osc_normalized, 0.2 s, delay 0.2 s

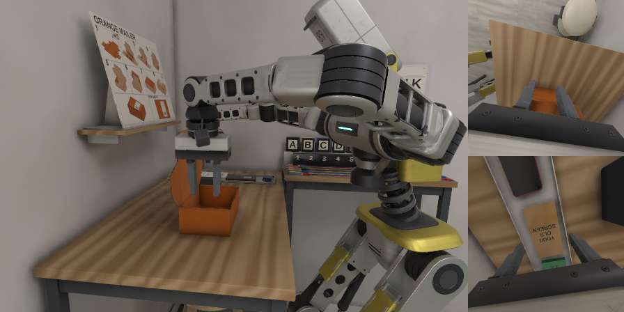R 480 -566 77, 0 0 -100, 29 96 0, 89. L 494 128 162, -2 -8 -100, 97 -26 0, 40. Base. Camera 505 743 349, -12 -98 -18, -99 12 1

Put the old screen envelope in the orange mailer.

[0.001, -0.008, -0.070, 0.004, 0.002, -0.005, -0.18, 0.000, 0.000, 0.000, 0.000, 0.000, 0.000, 0.27, 0.000, 0.000, 0.000]
